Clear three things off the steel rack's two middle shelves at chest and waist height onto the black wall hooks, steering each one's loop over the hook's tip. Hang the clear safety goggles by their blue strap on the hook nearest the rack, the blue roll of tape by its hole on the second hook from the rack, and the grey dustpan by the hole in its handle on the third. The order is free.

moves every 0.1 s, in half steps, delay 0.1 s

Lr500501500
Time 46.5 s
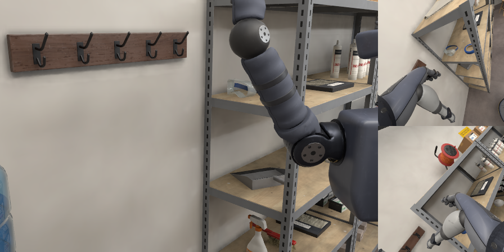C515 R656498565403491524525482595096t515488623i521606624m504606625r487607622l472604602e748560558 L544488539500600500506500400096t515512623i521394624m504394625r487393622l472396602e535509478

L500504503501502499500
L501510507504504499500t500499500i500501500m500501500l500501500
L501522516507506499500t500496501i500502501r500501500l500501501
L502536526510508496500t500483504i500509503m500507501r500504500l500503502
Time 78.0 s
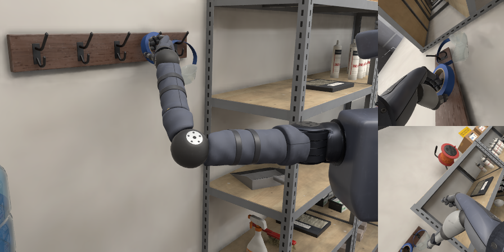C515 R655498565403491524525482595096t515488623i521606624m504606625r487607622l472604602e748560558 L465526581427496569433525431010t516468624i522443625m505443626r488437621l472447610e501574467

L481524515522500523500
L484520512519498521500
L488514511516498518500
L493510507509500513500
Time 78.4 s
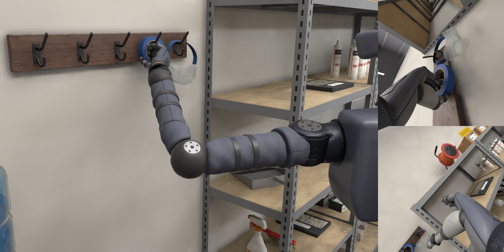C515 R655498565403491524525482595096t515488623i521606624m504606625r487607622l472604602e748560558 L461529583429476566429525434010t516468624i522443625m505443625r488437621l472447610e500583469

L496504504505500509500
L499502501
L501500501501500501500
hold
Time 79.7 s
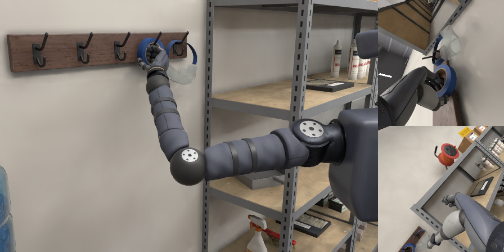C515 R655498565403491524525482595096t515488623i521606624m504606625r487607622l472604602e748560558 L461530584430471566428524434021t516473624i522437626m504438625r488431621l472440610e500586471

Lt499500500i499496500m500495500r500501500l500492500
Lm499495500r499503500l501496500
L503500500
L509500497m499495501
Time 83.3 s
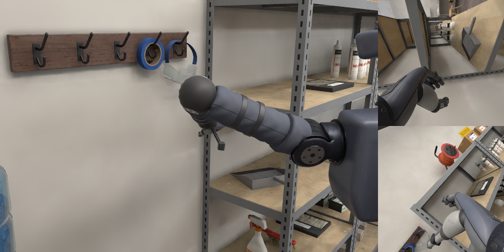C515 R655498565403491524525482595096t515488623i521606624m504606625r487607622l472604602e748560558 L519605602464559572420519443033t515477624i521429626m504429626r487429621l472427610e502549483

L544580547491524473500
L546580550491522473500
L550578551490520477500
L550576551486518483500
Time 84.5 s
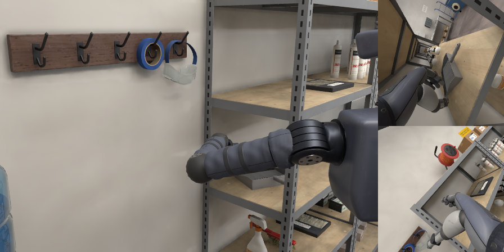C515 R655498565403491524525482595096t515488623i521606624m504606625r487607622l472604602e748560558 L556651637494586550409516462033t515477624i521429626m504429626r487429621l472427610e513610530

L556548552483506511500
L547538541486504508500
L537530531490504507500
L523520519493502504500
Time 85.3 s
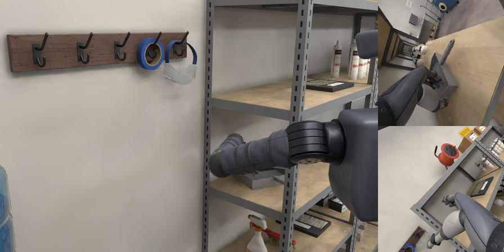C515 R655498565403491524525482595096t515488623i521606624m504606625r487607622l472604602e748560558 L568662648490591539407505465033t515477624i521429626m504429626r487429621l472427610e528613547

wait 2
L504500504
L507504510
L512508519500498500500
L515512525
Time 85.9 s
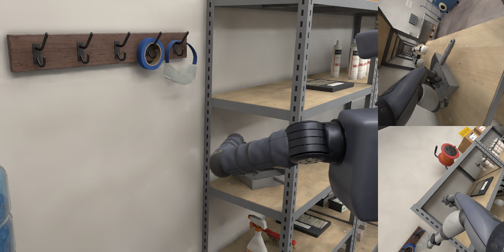C515 R655498565403491524525482595096t515488623i521606624m504606625r487607622l472604602e748560558 L569663649490591539407505464033t515477624i521429626m504429626r487429621l472427610e530613549

L515518527
L512524524
L506528519
L500530511
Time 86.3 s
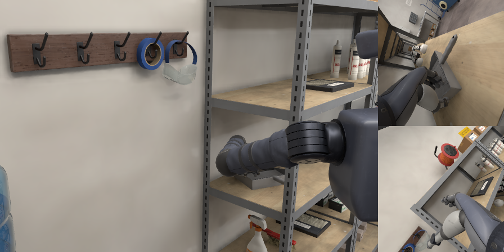C515 R656498565403491524525482595096t515488623i521606624m504606625r487607622l472604602e748560558 L571667654489592539407505464033t515477624i521429626m504429626r487429621l472427610e537614554

L498532507
L498532507
L498528507
L497524506
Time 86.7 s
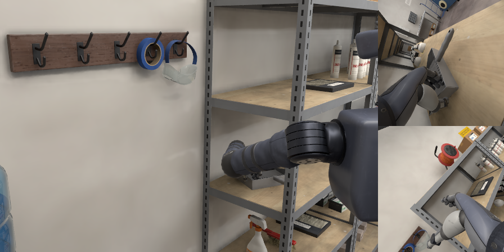C515 R655498565403491524525482595096t515488623i521606624m504606625r487607622l472604602e748560558 L571674656489591539407505464033t515477624i521429626m504429626r487429621l472427610e541617555

L498518504
L500512503
hold
hold
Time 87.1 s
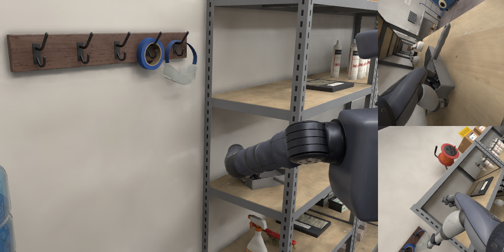C515 R656498565403491524525482595096t515488623i521606624m504606625r487607622l472604602e748560558 L571677657489591539407505464033t515477624i521429626m504429626r487429621l472427610e543617556

Lt500496500i500505500m500505500r500504500l500504500
Lt500495500i500506500m500506500
Li500506500m500506500r500504500l500504500
Lt500496500i500506500m500506500r500504500l500505500
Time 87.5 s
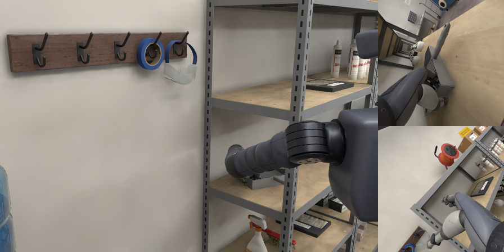C515 R656498565403491524525482595096t515488623i521606624m504606625r487607622l472604602e748560558 L571677657489591539407505464023t515473624i521435626m504435626r487433621l472431610e543617556

Lt500496500i500506500m500506500r500504500l500506500
Lt500496500i500506500m500506500r500504500l500506500
Lt500496500i500507499m500506499r500505500l500506500
Lt500496500i500507499m500506499r500505500l500506500
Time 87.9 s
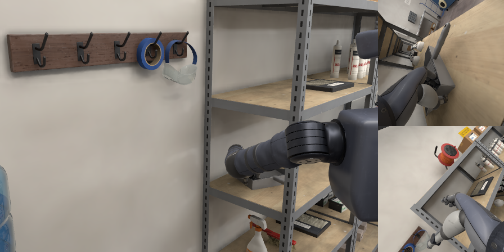C515 R655498565403491524525482595096t515488623i521606624m504606625r487607622l472604602e748560558 L571677657489591539407505464011t515468624i521442626m504442626r487438621l472438610e543617556

Lt500496500i500506500m500506500r500505500l500507500
Lt500496500i500504500m500505500r500505500l500507499
Lt500496500i500503500m500504500r500505500
Lt500495500i500502500r500505500
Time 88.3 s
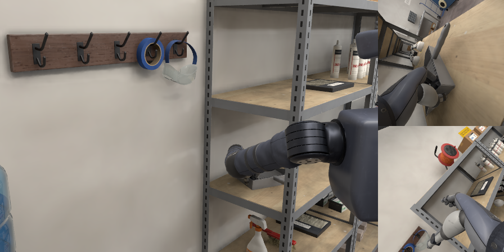C515 R656498565403491524525482595096t515488623i521606624m504606625r487607622l472604602e748560558 L571677657489591539407505464001t515464625i521448626m503448625r487445621l472446609e543617556

Lt500494498i500504499m501502499r500509500l501505500
Lt501487495i500508497m501504498
Lt502481492i499511495m501506497r501503499
Lm500505497r502505498
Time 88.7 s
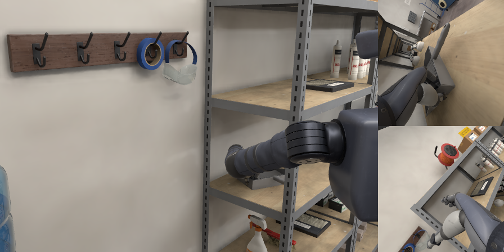C515 R656498565403491524525482595096t515488623i521606624m504606625r487607622l472604602e748560558 L571677657489591539407504464000t515463624i521450625m504449625r486450623l473451609e543617556

Lt502480492m500506497
Li499510496r501504498
Lm501505498
Li499511496
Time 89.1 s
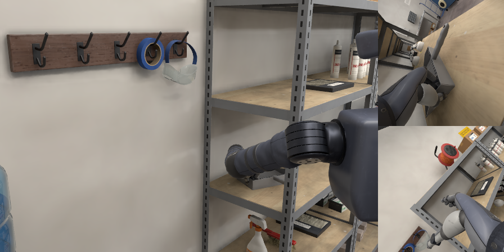C515 R656498565403491524525482595096t515488623i521606624m504606625r487607622l472604602e748560558 L571677657489591539407504464000t515462624i521449625m504449625r487450622l473451609e543617556

L499498493500496500500
L499498484500492500500
L497498470500486500500e454502469
L496498457501480499500
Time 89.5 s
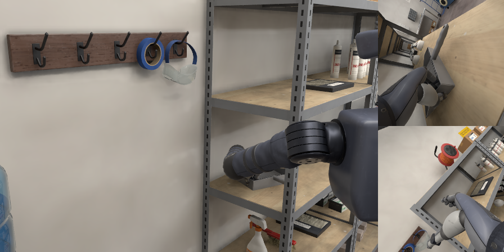C515 R656498565403491524525482595096t515488623i521606624m504606625r487607622l472604602e748560558 L571677654487592538409504459000t515462624i520450626m504449625r487450622l473451609e538618553

L494498446501474499500
L495498439500472500500
L497498438499470499500
L499496438499470499500
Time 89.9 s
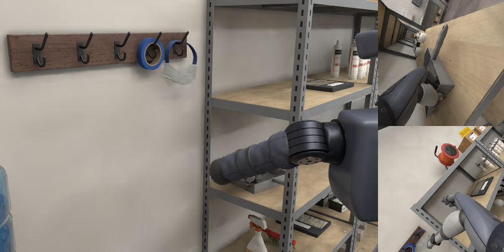C515 R655498565403491524525482595096t515488623i521606624m504606625r487607622l472604602e748560558 L569677642480591535419504442000t515462624i520449626m504450625r488450622l473451609e526618542

L499496438500470500500
L499498438500470500500
L501498439500470500500
L504496439500470500500
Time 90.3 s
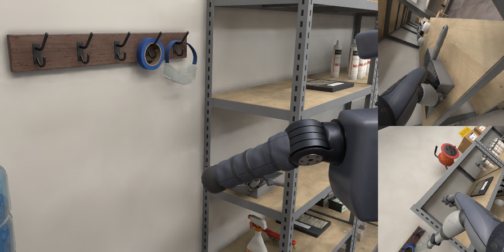C515 R655498565403491524525482595096t515488623i521606624m504606625r487607622l472604602e748560558 L569676628473592530433504426000t515462624i520450626m504450625r488450622l473451609e521622531

L506498439500470500500
L508498441500470500500
L508498447500474500500
L507498455500478500500
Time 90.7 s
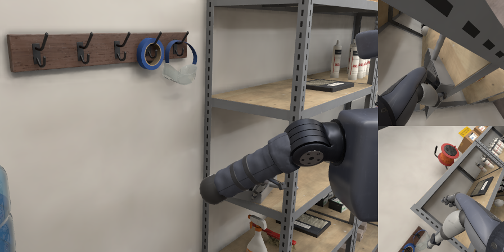C515 R656498565403491524525482595096t515488623i521606624m504606625r487607622l472604602e748560558 L570676616468592524450505414000t515462624i520449626m504450625r488450622l473451609e520627523

L505500468500484500500
L504500480500490500500
L502500490500494500500
hold
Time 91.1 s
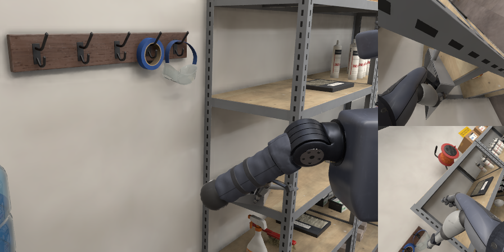C515 R655498565403491524525482595096t515488623i521606624m504606625r487607622l472604602e748560558 L571676611466592521458505410000t515462624i520450626m504450625r488450622l473451609e521629521

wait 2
L500500500t501490497i500506498m500503499r500502499
Lt500501500i500501500m500500501r500499500
Lt500502500i500499500m500498500r500498500l500498500
Lt500502500i499497500m500497500r500497500l500497500
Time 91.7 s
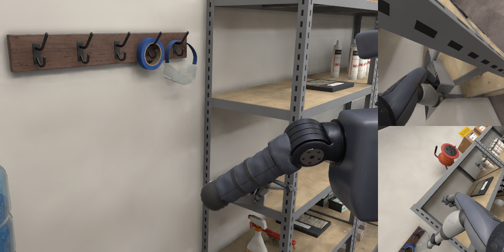C515 R655498565403491524525482595096t515488623i521606624m504606625r487607622l472604602e748560558 L571676611466592521458505409000t515464624i520449626m504449626r487450622l473451609e521629521

Lt500502499i500493501m500496499r500496500l500495500
Lt500505500i500487500m500491500r500491500l499490500
Lt500506500i501486499m500492500r500491500l500489500
Lt500503500i501492499r500493500
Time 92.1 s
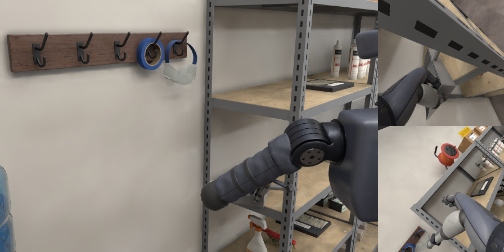C515 R656498565403491524525482595096t515488623i521606624m504606625r487607622l472604602e748560558 L571676611466592521458505409011t515468624i520443627m504442625r487443622l472443609e521629521

Lt500498500i501498500l500495500
Lt500497500
L500496500t500499500i500501500m500499500r500499500l500498500
L503488497r500499500
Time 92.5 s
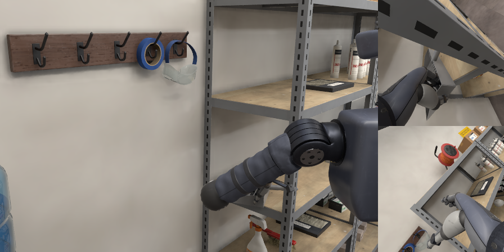C515 R655498565403491524525482595096t515488623i521606624m504606625r487607622l472604602e748560558 L571676611466592521458505409015t515468624i521438626m504439626r487438622l472436609e521629521

L504474496t500503500i500497500m500496500r500496500l500496500
L507460493r500497500
L510452493t500505500i500495500m500495500r500495500l500495500
L512450492
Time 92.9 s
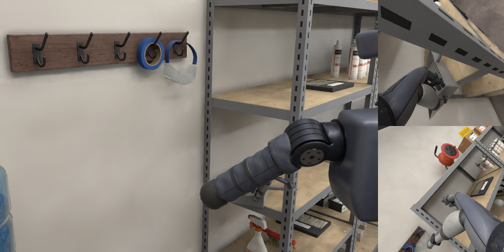C515 R655498565403491524525482595096t515488623i521606624m504606625r487607622l472604602e748560558 L572670610466592521458505409021t515471624i521435626m504435625r487435622l472432609e520628522

L510456493499500501500t500506500i500494500m500495500r500495500l500495500
L507468496t500504500r500496500
L504482499
hold
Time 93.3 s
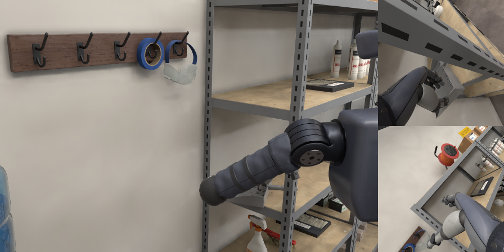C515 R656498565403491524525482595096t515488623i521606624m504606625r487607622l472604602e748560558 L574662608465592521458505410032t515477624i521429626m504430626r487429622l472427609e520626524

hold
hold
L503500503500502500500
L503498506501506501500
L504498513501512501500
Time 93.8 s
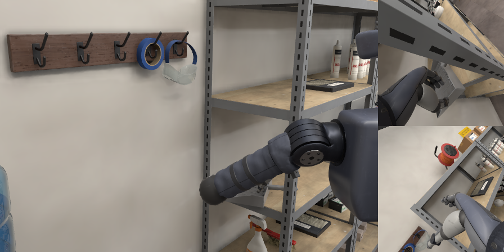C515 R655498565403491524525482595096t515488623i521606624m504606625r487607622l472604602e748560558 L574661609466591521457505410033t515477624i521429626m504429626r487428622l472427609e520626524

L502500520501516504500
L505500528501522504500
L509500533501526504500
L508500539503532506500
